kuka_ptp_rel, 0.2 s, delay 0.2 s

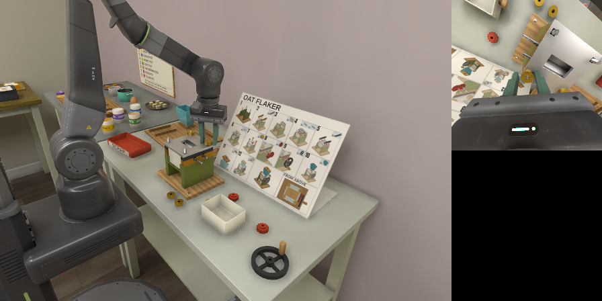R joints 6 21 102 0 58 140, 435 -106 1019, 0 0 -100, -57 82 0, 33. Torso joints 477. Base. Camera -84 -776 1431, 59 66 -47, 76 -65 2

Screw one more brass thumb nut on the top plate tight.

PTP_REL {A1 -0.02, A2 -0.01, A3 0.07, A4 0.03, A5 -0.10, A6 -25.82}
